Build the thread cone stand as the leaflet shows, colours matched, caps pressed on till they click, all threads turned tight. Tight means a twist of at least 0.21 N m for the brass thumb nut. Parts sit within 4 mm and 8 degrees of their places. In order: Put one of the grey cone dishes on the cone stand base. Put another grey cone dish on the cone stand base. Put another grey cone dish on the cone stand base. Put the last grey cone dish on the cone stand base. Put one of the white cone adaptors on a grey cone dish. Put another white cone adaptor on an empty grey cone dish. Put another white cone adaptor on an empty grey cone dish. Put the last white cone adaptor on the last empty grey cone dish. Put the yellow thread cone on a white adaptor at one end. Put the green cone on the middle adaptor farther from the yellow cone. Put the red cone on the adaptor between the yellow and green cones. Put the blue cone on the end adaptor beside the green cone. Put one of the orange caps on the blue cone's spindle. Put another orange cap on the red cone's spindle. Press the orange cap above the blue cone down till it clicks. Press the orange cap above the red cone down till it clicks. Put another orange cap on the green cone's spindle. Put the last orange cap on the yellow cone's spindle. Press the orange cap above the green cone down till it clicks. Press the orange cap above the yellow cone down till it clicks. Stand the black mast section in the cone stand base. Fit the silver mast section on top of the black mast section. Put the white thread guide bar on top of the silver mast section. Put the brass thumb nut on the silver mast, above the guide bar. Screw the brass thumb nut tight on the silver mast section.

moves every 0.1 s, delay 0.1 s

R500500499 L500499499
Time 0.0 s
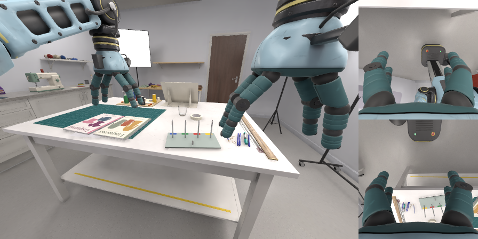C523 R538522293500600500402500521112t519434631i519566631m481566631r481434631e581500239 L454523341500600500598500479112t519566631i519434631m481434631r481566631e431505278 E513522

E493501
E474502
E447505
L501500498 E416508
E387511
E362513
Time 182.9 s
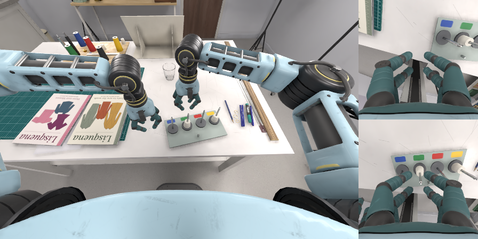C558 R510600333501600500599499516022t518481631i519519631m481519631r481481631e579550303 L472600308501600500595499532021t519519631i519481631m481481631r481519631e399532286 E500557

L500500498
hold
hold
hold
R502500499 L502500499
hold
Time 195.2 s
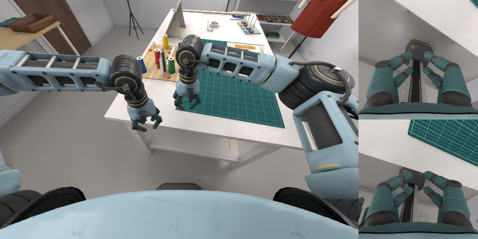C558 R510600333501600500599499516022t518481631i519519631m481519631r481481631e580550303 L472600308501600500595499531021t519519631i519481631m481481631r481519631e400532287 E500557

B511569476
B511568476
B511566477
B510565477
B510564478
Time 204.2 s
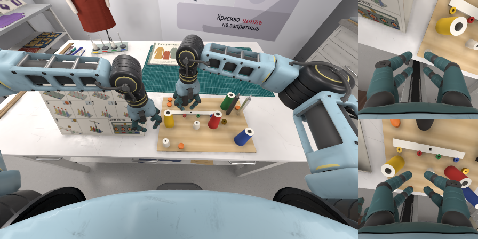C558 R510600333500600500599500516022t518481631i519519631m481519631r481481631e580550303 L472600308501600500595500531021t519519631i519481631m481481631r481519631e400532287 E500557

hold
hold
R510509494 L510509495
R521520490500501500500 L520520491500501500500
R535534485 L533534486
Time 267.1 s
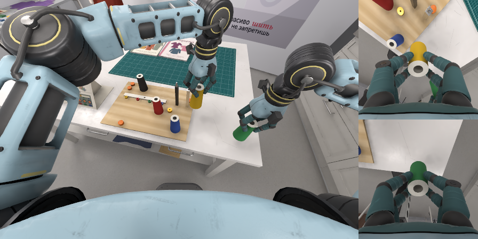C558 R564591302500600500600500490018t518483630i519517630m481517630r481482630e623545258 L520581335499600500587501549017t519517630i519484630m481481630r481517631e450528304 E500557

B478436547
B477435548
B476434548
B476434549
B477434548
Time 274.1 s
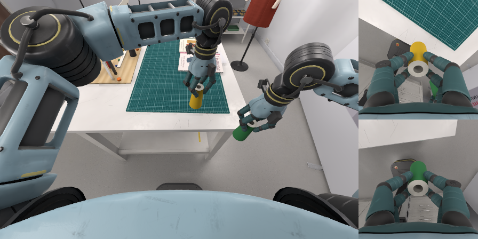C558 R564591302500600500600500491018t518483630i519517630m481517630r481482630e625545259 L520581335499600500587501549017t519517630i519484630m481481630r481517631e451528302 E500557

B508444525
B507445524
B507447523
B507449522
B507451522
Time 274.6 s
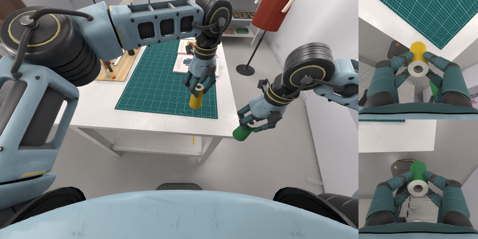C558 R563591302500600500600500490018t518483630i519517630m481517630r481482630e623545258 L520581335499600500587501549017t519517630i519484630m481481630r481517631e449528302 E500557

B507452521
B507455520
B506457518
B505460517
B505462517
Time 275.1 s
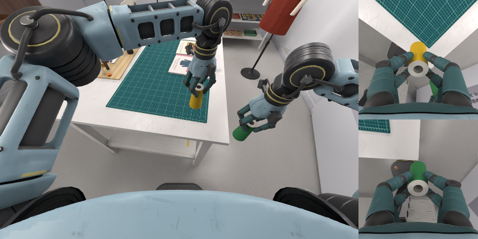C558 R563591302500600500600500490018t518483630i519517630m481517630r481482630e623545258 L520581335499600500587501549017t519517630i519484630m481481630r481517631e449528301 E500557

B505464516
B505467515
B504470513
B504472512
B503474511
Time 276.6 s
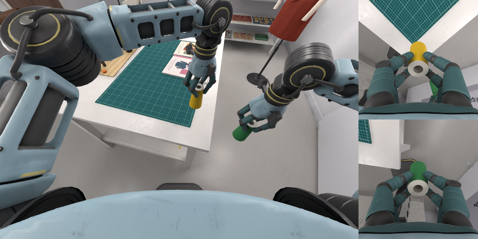C558 R563591302500600500600500490018t518483630i519517630m481517630r481482630e625545259 L520581335499600500587501549017t519517630i519484630m481481630r481517631e450528301 E500557

B500484518
B500476526
B501469533
B501462540
B501457547
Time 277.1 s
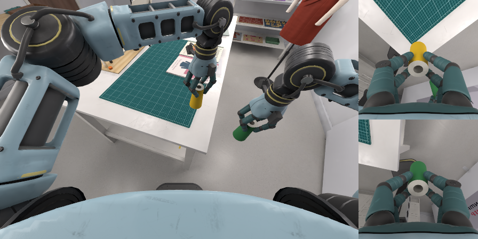C558 R564591303500600500600500490018t518483630i519517630m481517630r481482630e625545257 L520581335499600500587501549017t519517630i519484630m481481630r481517631e451528302 E500557

B501452553
B502447558
B502443561
B502441565
B502439567
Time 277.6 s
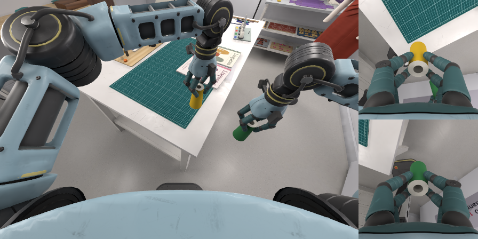C558 R564591303500600500600500490018t518483630i519517630m481517630r481482630e624545256 L520581335499600500587501549017t519517630i519484630m481481630r481517631e450528303 E500557

B503438568
B503437568
B503438567
B502440566
B502443563
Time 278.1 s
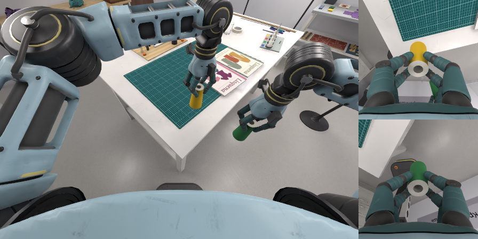C558 R564591303500600500600500490018t518483630i519517630m481517630r481482630e623545256 L520581335499600500587501549017t519517630i519484630m481481630r481517631e450528303 E500557

B502446559
B502450554
B501455549
Rt500507498i500487495r500516493 B501461543
B500467536
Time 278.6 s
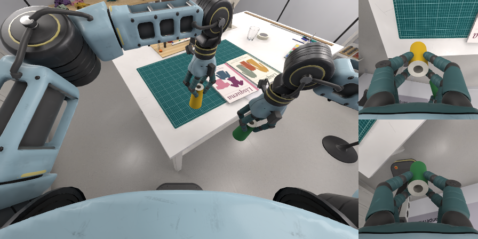C558 R563591303500600500600500490018t518483630i519517630m481517630r481482630e623545257 L520581335499600500587501549017t519517630i519484630m481481630r481517631e449528302 E500557

B500474528
B500481521
B500489513
hold
B500498501
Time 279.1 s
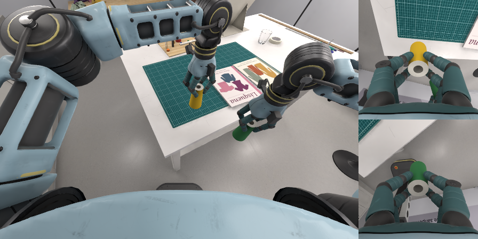C558 R563591302500600500600500490018t519483630i519517630m481517630r481482630e624545259 L519581335499600500587501549017t519517630i519484630m481481630r481517631e450528301 E500557

B501496500
B502493501
B503490502
B503487503
B504485503
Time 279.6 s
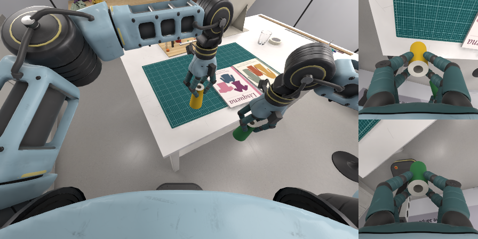C558 R564591303500600500600500490018t519483630i519517630m481517630r481482630e625545258 L520581335499600500587501549017t519517630i519484630m481481630r481517631e451528301 E500557

B504482503
B505479504
B506477505
B507475505
B507472505
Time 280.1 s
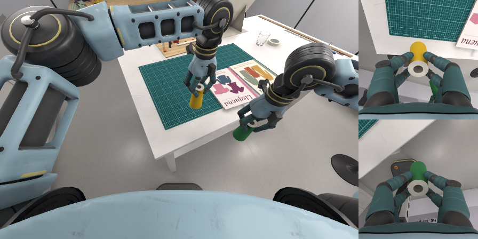C558 R564591303500600500600500490018t519483630i519517630m481517630r481482630e625545258 L520581335499600500587501549017t519517630i519484630m481481630r481517631e450528301 E500557

B508469506
B509466506
B509464507
B509462507
B510460508
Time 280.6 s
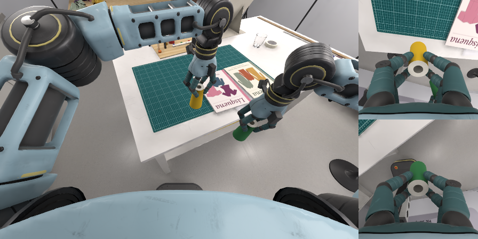C558 R564591302500600500600500490018t519483630i519517630m481517630r481482630e624545258 L520581335499600500587501549017t519517630i519484630m481481630r481517631e449528301 E500557

B511458508
B512456509
B512453509
B512451509
B513449509
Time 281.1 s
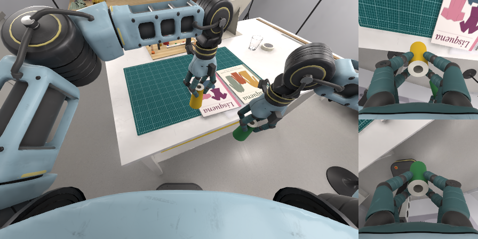C558 R564591302500600500600500490018t519483630i519517630m481517630r481482630e623545258 L520581335499600500587501549017t519517630i519484630m481481630r481517631e449528301 E500557

B514448510
B514446511
B514444511
B515442511
B516441511
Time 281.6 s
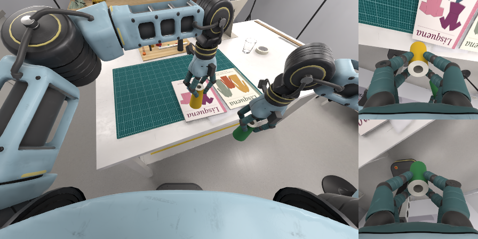C558 R564591302500600500600500490018t519483630i519517630m481517630r481482630e623545257 L520581335499600500587501549017t519517630i519484630m481481630r481517631e449528301 E500557

B516440511
B516439512
B516438512
B516436512
B517435512
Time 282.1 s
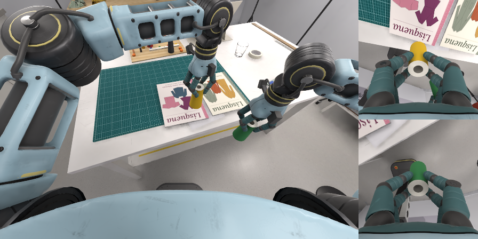C558 R564591302500600500600500490018t519483630i519517630m481517630r481482630e622545257 L520581335499600500587501549017t519517630i519484630m481481630r481517631e448528301 E500557

B517435513
B518434513
B518433513
B518432513
B517432513
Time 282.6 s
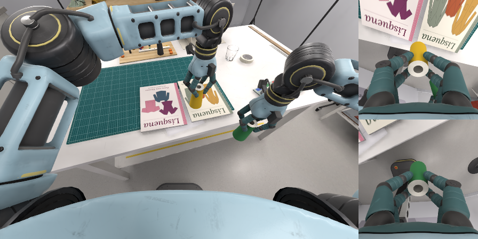C558 R564591302500600500600500490018t519483630i519517630m481517630r481482630e622545257 L520581335499600500587501549017t519517630i519484630m481481630r481517631e448528301 E500557

B517432513
B518432513
B518432513
B518432513
B518432513
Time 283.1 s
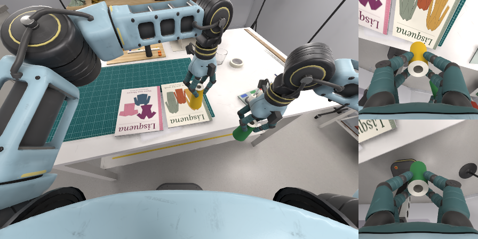C558 R564591303500600500600500490018t519483630i519517630m481517630r481482630e622545257 L520581335499600500587501549017t519517630i519484630m481481630r481517631e448528301 E500557

B518432513
B518432513
B517433513
B517434513
B517434513
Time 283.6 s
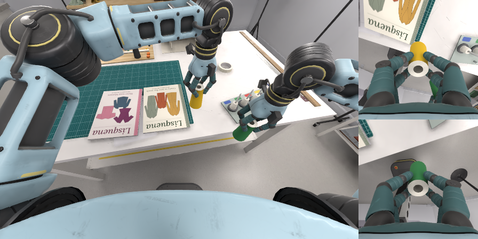C558 R564591302500600500600500490018t519483630i519517630m481517630r481482630e622545257 L520581335499600500587501549017t519517630i519484630m481481630r481517631e448528301 E500557

B517435512
B517436512
B517437512
B516438512
B516440512
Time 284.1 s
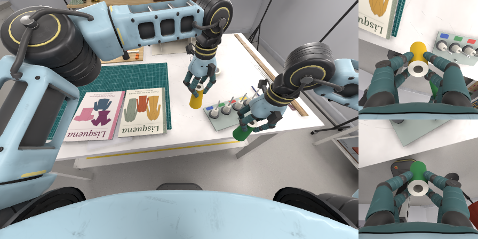C558 R564591302500600500600500490018t519483630i519517630m481517630r481482630e622545257 L520581335499600500587501549017t519517630i519484630m481481630r481517631e448528301 E500557

B515441512
B515442511
B515443510
B514445510
B514447510
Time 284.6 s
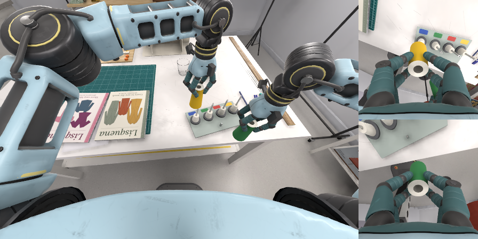C558 R564591302500600500600500491018t519483630i519517630m481517630r481482630e623545258 L520581335499600500587501549017t519517630i519484630m481481630r481517631e448528301 E500557

B513449510
B513451510
B512453510
B512455509
B511457508
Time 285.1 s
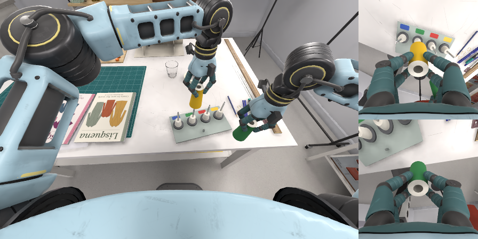C558 R563591302500600500600500491018t519483630i519517630m481517630r481482630e623545258 L520581335499600500587501549017t519517630i519484630m481481630r481517631e448528301 E500557

B511459507
B510461507
B509463507
B508466507
B508468506
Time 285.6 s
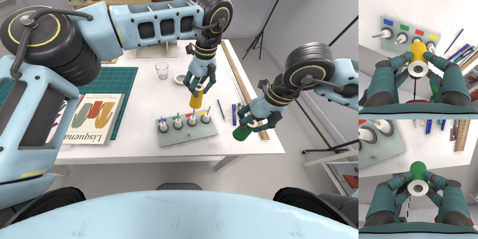C558 R563591302500600500600500490018t519483630i519517630m481517630r481482630e623545258 L520581334499600500587501549017t519517630i519484630m481481630r481517631e449528301 E500557

B508471506
B507473505
B506476505
B505479504
B505482504
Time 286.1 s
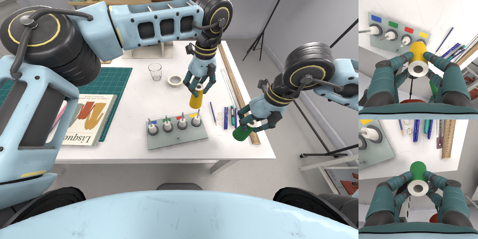C558 R563591302500600500600500491018t519483630i519517630m481517630r481482630e624545258 L520581335499600500587501549017t519517630i519484630m481481630r481517631e449528301 E500557

B504484503
B503486502
B502489502
B502492502
B502495501
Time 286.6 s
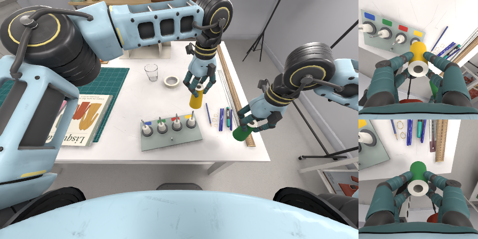C558 R563591302500600500600500491018t519483630i519517630m481517630r481482630e625545258 L520581334499600500587501549017t519517630i519484630m481481630r481517631e450528301 E500557

hold
hold
hold
hold
hold
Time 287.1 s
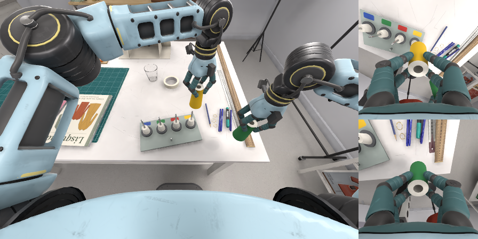C558 R564591302500600500600500491018t519483630i519517630m481517630r481482630e626545259 L520581335499600500587501549017t519517630i519484630m481481630r481517631e451528301 E500557

hold
hold
hold
L494501494
L491503489500501499500
L489505486499501499500
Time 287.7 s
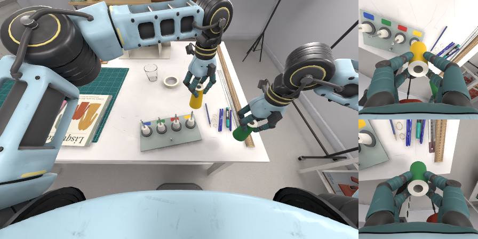C558 R564591302500600500600500490018t519483630i519517630m481517630r481482630e625545259 L519581334499600500587501549017t519517630i519484630m481481630r481517631e449528302 E500557

L489505486
L492503490
hold
hold
hold
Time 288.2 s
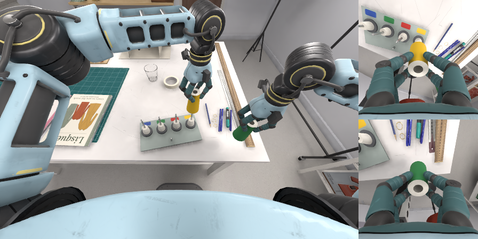C558 R564591302500600500600500491018t519483630i519517630m481517630r481482630e626545259 L516583330500600499588500548017t519517630i519484630m481481630r481517631e445528302 E500557

hold
hold
L498512499
L499525499
L499539499
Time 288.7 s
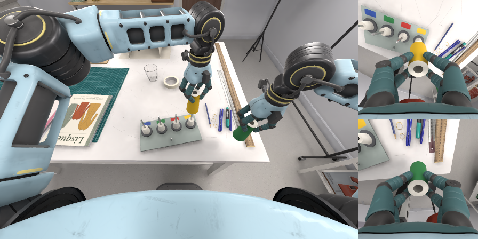C558 R564591302500600500600500490018t519483630i519517630m481517630r481482630e626545259 L516585330500600499588500548017t519517630i519484630m481481630r481517631e445529302 E500557

L500544499500500499500
L500542498
L499535498
L499528498
L499523498500500500500
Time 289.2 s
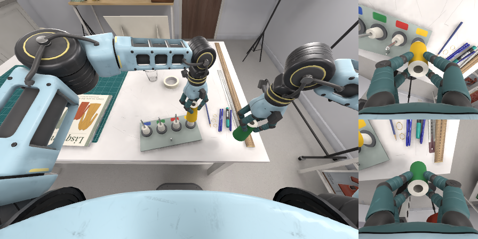C558 R564591302500600500600500490018t519483630i519517630m481517630r481482630e626545259 L517602330500600499588500548017t519517630i519484630m481481630r481517631e445536304 E500557

L499522499
L499522499
L499521499
L499518498i500511496
L499512499t499496499i500507498m500509497r500491497
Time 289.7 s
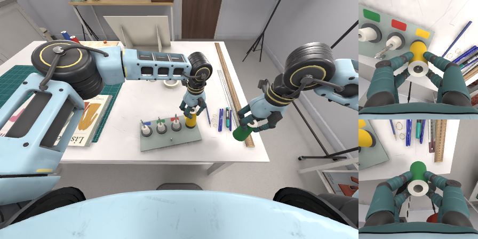C558 R564591302500600500600500490018t519483630i519517630m481517630r481482630e626545259 L517612330500600499588500548017t519517630i519484630m481481630r481517631e446541305 E500557

Lt499503500i500498500m500501499r500500499
Lt500508501i500492501m500495500r500507500
Lt500508501i500491501m500494500r500508500
Lt500507501i500491501m500494501r500507501
Lt500502501i500496501m500497501
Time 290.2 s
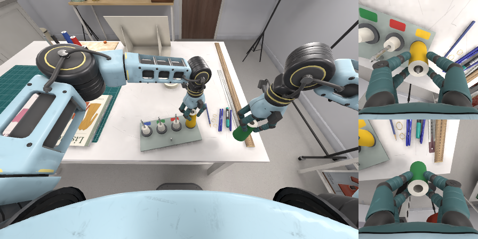C558 R564591302500600500600500490018t519483630i519517630m481517630r481482630e626545259 L517614330500600499588500548031t519524631i519477631m481477630r481523631e446542305 E500557

Li500499500r500501500
Lt500499500
Li500501500
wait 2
R497485499 L499487498
R492472500 L497473498t500502500i500498500m500498500r500502500
R472469505 L489456495500501500500
R449475511 L477448491500502500500
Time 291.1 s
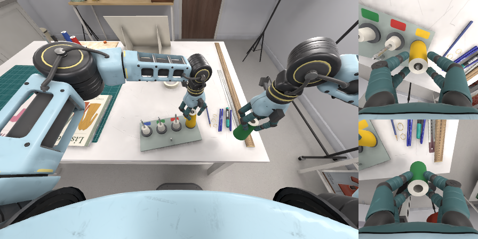C558 R563587302500600500600500490018t519483630i519517630m481517630r481482630e625544260 L517610330500600499588500548034t519525631i519475631m481474631r481526631e445541305 E500557

R431486515e459480565 L456456485500503500500
R422493517e449479565 L438471479500504500500
R420498517 L425485474500505500500
R420499516 L421492471500505500500e426494474
R421500515 L421494470500505501500e426497466
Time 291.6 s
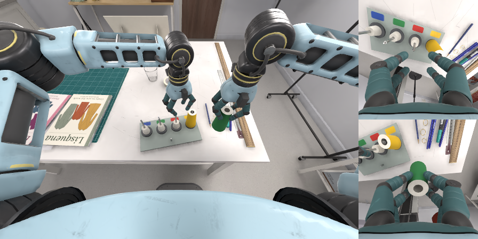C558 R537581309501600499600499491018t519483630i519517630m481517630r481482630e608536284 L499595324501600500590499544038t519527631i519473631m481473631r481527631e425532300 E500557

R421500516 L422495469499505501500e429502459
R420500517 L421496470499506501500e432508452
R420500517 L421496470499506501500e435513444
R421500517 L421496471499506501500e441517437
R425501516 L424496471499505501500
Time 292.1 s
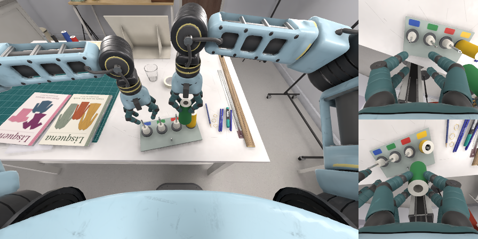C558 R504581316501600499600499491018t519483630i519517630m481517630r481482630e578532300 L466593312501600501593498537038t519527631i519473631m481473631r481527631e395533282 E500557

R440504513 L436497475499504501500
R457507509 L452498480500503501500
R477507506 L472499487
L488499493499501502500
hold
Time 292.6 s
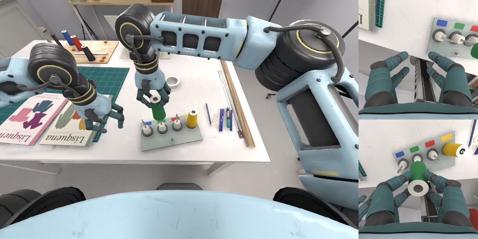C558 R481583322501600499600499490018t519483630i519517630m481517630r481482630e555533303 L442592303502600501595498532038t519527631i519473631m481473631r481527631e380542259 E500557

hold
R501499499
R501499498501500500500
hold
L501499499
